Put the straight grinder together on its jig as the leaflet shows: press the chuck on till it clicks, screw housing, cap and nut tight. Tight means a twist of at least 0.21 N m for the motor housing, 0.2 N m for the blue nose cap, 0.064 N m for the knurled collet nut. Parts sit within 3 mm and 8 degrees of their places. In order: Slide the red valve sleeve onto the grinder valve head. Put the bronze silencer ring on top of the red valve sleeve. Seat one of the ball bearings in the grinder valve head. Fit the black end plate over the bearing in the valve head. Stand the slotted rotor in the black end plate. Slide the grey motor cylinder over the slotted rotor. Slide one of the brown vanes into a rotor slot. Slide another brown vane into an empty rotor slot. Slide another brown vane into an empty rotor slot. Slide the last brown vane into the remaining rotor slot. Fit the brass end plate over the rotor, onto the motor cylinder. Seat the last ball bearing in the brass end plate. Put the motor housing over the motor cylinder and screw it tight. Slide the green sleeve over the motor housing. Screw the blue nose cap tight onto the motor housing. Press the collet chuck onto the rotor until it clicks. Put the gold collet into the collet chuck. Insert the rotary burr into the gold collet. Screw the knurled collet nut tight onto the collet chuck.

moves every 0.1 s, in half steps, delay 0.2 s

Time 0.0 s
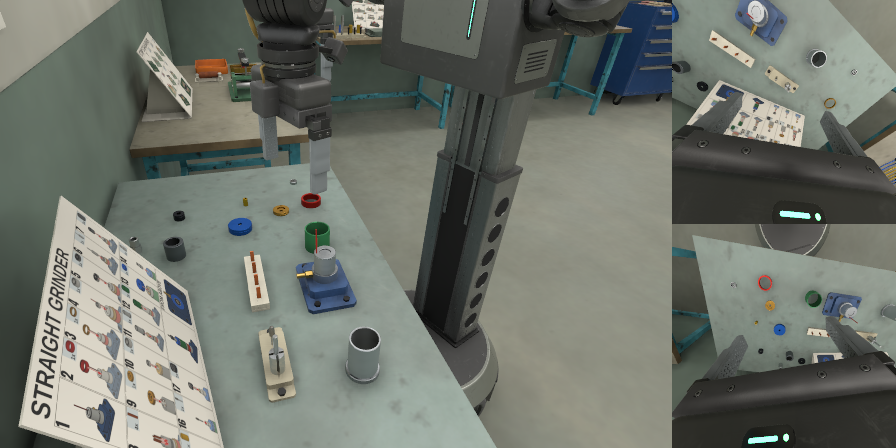C534 R486560484500600500560500420110e447470527 L486566377500600500559500420110e546482378

hold
B495500506
B482500520
L506498500 B467499537
R514496503 B456498550
L523490506 B455498552
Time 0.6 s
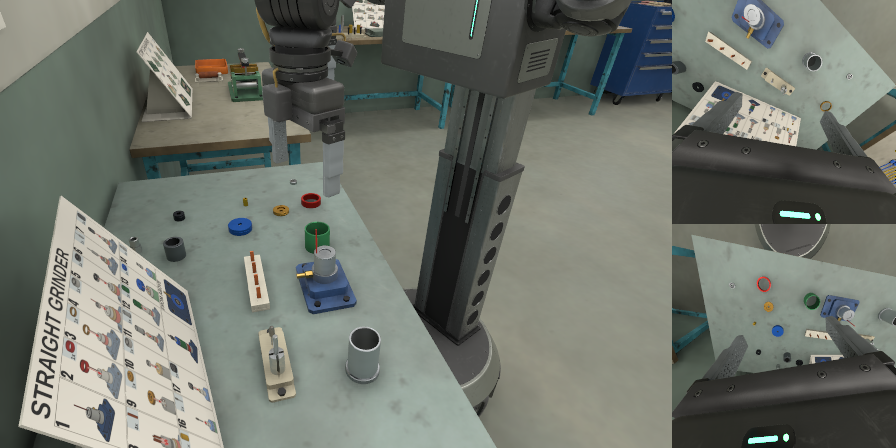C534 R491561482501600500564500423110e452470525 L496567376501600500564500423110e559482381

B461498542
B475499526
R482506497 L480508498
R471510492
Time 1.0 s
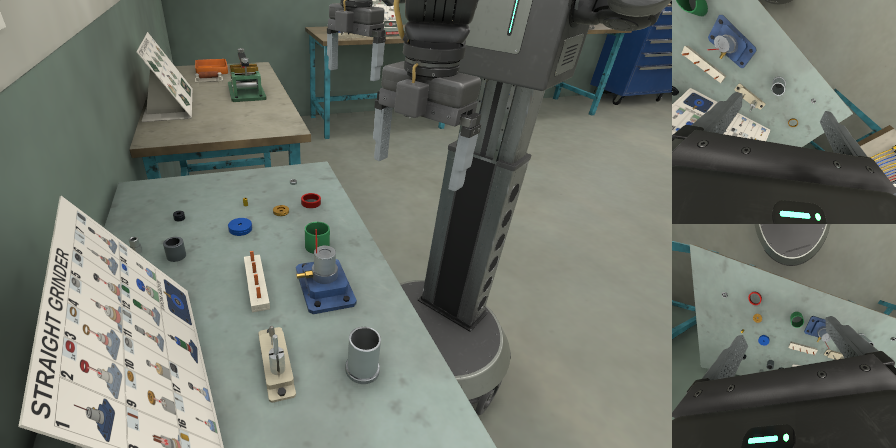C534 R513559483499600500573501432110e463470518 L532564378499600500573501432110e588482389

hold
R500500498
hold
hold
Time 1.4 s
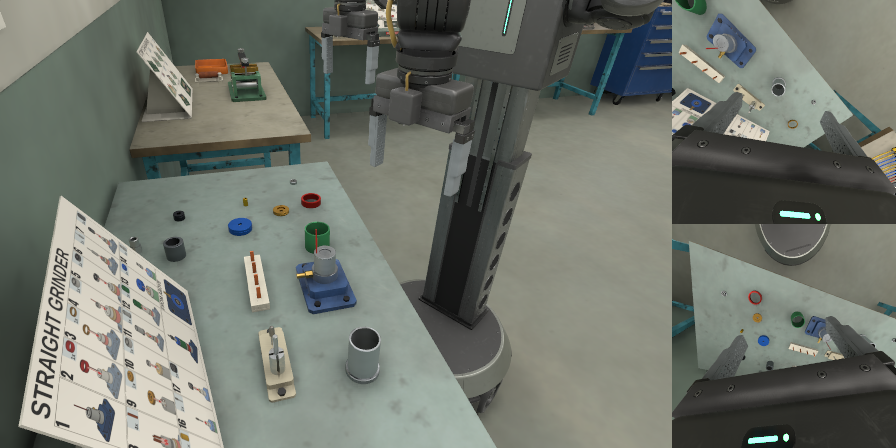C534 R507561482501600501573500432110e463470519 L526567377501600500573500431110e587482389

hold
hold
hold
hold
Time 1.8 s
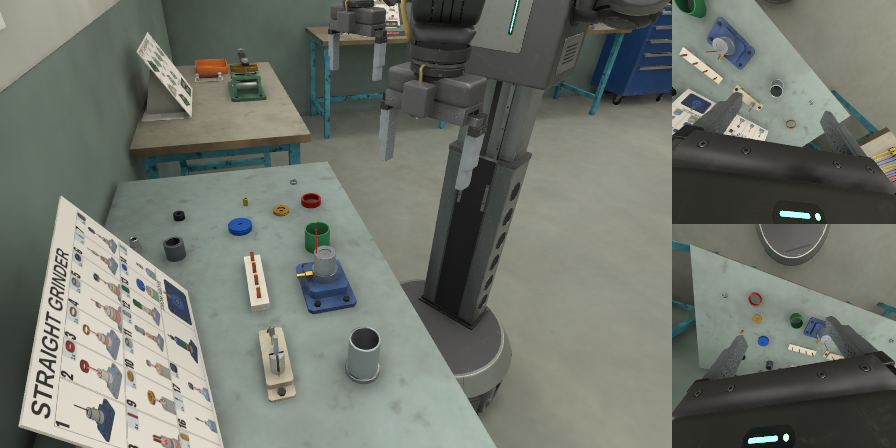C534 R509560483500600500573500432110e463470519 L528566378500600500573500432110e587482389

hold
R501522510500510500462 L524512502500520502500
R487550515502522498500 L538532501500540500500
R474584520504536496500 L556556498500564500500
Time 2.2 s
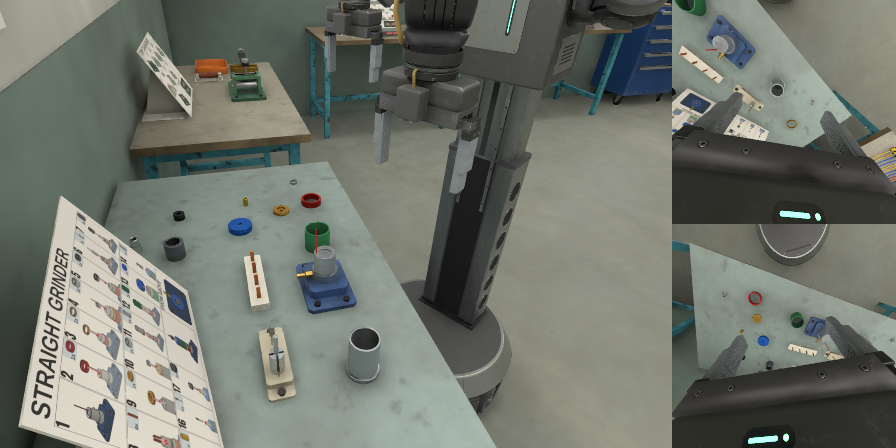C534 R509562483500600500572500430105e463471518 L529567378500600500570500429110e588482388

R466604523504544496500 L566568495500580500500
R464618529504550494500e455600510 L580574496500592500500e566518467
R468618531504550494500 L584572499500594500500e565528465
R468616533502550494500 L584570501500592500500e567544463
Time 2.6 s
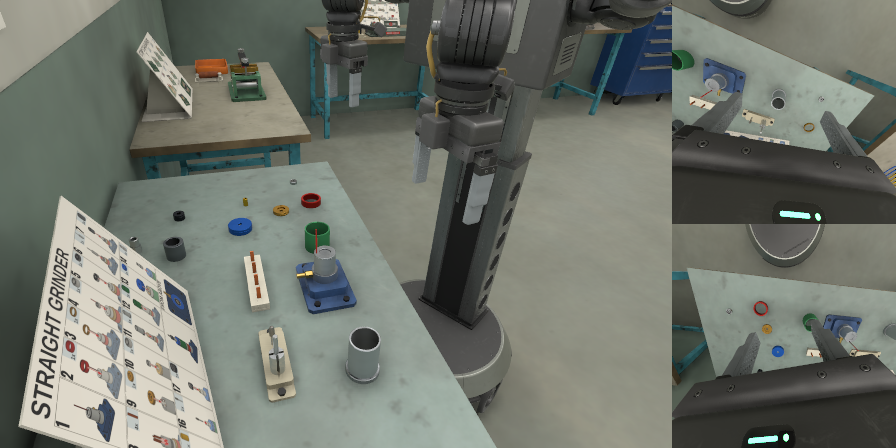C534 R503582488504600503549500413072e454489519 L542580377500600500524500403110e599486381

R468618533502552494500 L584574501500594500500e569556462
R464618531502552494500 L582576497500594500500e564548471
R464618529500552494500 L582576497500594500500e564554475
R464618529500552494500 L582572497500592500500e563556479
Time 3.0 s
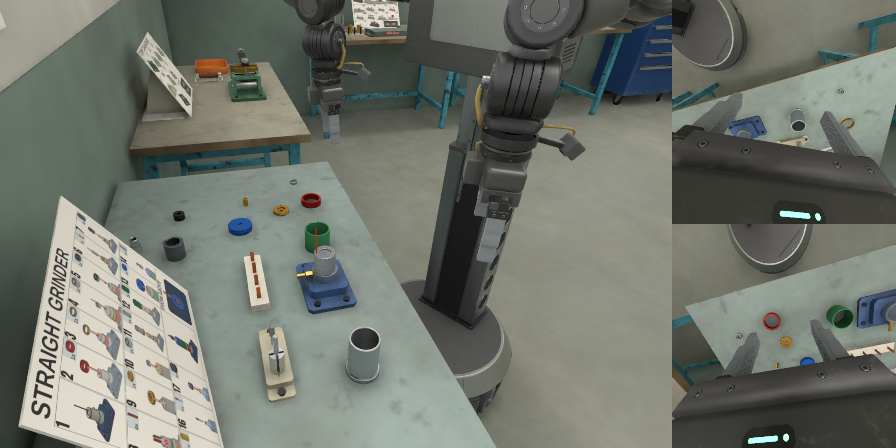C534 R496606494510600502515501401072e447510527 L559594377499600500460500408110e613495374

R466618529500550494500 L578566500500586500500e569562480
R468614529498548494500 L562552499500568500500e551550488
R468608527498546494500 L544540498500548500500e538538493
R474586520496538496500 L520520498500526500500e520520496
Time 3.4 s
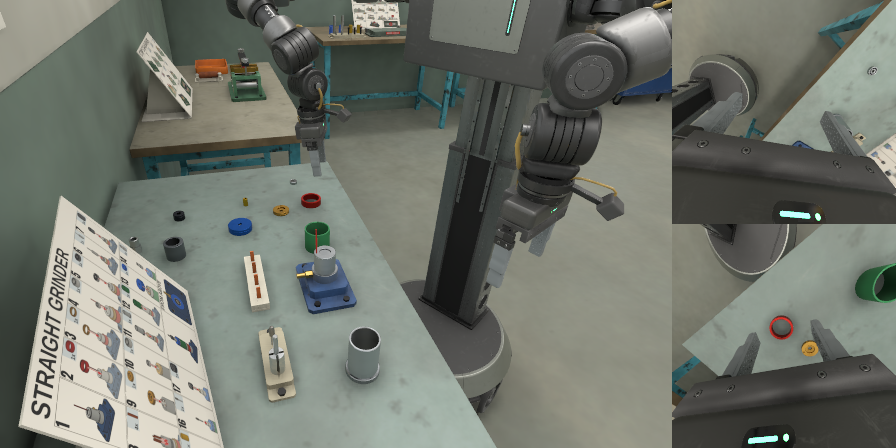C534 R490630500514599498480501402072e445529540 L574608376500600500416500445110e626506370

R481560514496526496500 L506506502
R490528505498514498500
R496510502
hold
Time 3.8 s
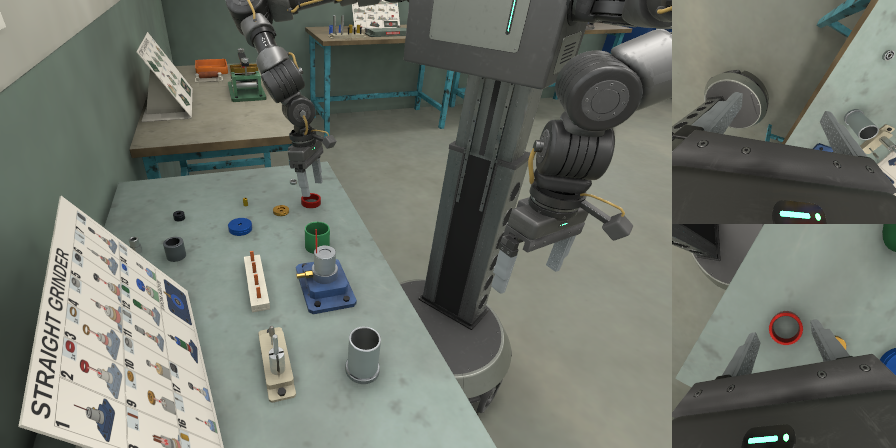C534 R486643503516599494461501408072e446538548 L576610376500600501411500455110e628509370

hold
L500500500
R498508500
R496526500498500500500
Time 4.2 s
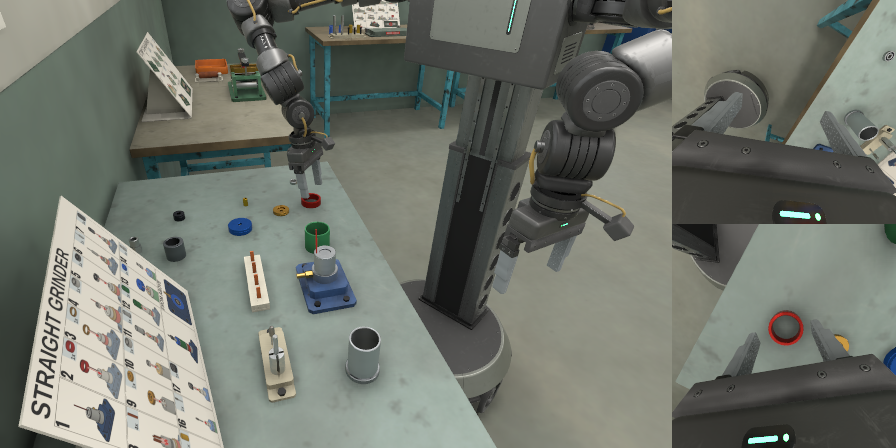C534 R486643503516599494460501408072e446538548 L577610376500600501411500455110e628509370

R496538500
R498540500
R500530500
R500518500
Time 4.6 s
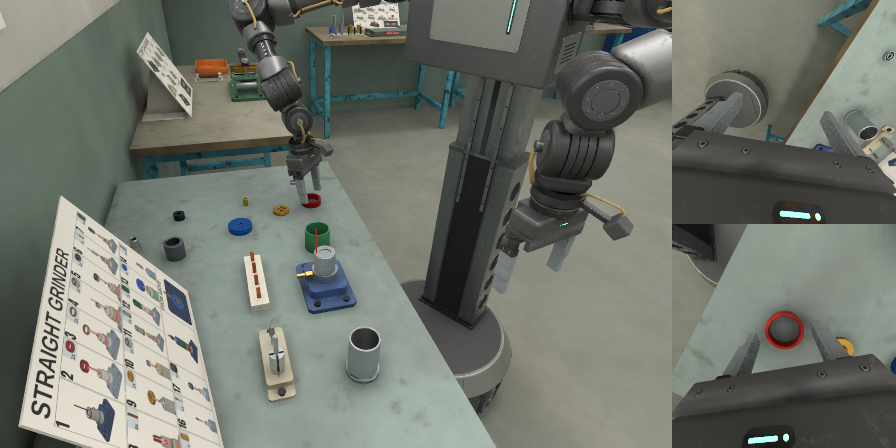C534 R485649503516599493460500408072e447542548 L577610376500600501411500455110e628509370

R500506500500500500479
hold
hold
hold
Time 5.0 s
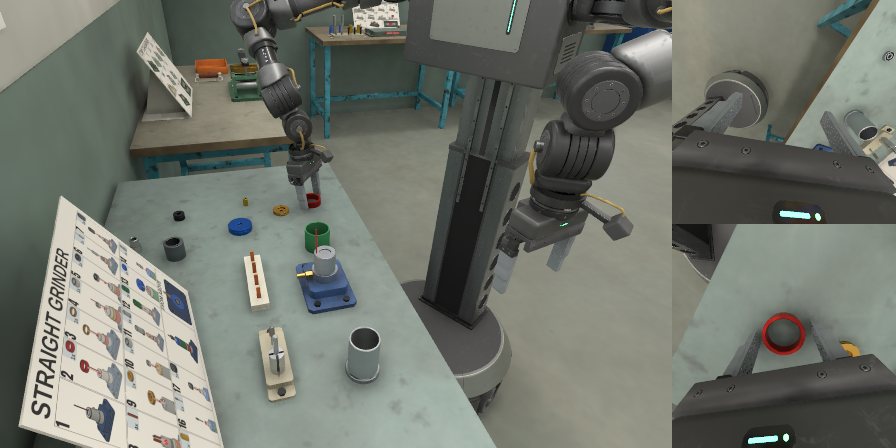C534 R485652503516599493460500408057e447543548 L577610376500600501411500455110e628509370

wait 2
R502488494500504500500
R502468480500512500500
R506452451500532500500
R511446417500556500500
